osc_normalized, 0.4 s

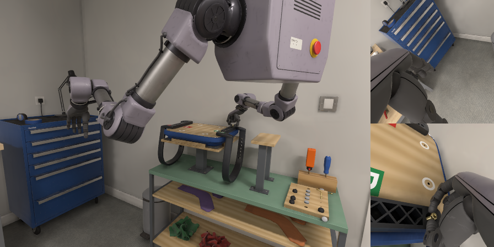R 597 -500 1013, 3 -3 -100, 100 -3 3, 3, tips 15 32 108, 22 58 110, 5 43 69, -12 41 61, -27 38 55. L 592 425 1066, 0 0 -100, -100 0 0, 96, tips 15 12 123, 26 -105 124, 5 -106 125, -16 -106 122, -40 -102 103. Base. Camera -365 529 1263, 82 -54 -17, -55 -84 2

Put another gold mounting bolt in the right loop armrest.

[0.000, 0.000, 0.000, 0.000, 0.000, 0.000, 0.83, 0.006, 0.006, 0.000, 0.001, 0.019, 0.000, 0.000, 0.000, 0.021, -0.001, -0.007, 0.024, -0.002, -0.005, 0.017, 0.000, 0.000, 0.000, 0.000, 0.000, 0.000, -1.00, 0.000, 0.000, 0.000, 0.000, 0.000, 0.000, 0.000, 0.000, 0.000, 0.000, 0.000, 0.000, 0.000, 0.000, 0.000, 0.000, 0.000, 0.000]
